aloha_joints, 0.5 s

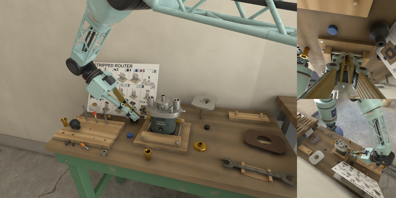R joints 27 72 55 -19 94 -21, 714 -467 851, -70 0 -71, 0 -100 1, 7. Torso joints 161. Base. Camera 429 156 1276, 29 -85 -45, -95 -29 -6
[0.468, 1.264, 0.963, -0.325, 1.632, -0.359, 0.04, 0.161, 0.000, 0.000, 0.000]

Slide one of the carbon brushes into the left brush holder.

[0.475, 1.268, 0.957, -0.319, 1.640, -0.388, 0.00, 0.162, 0.000, 0.000, 0.000]
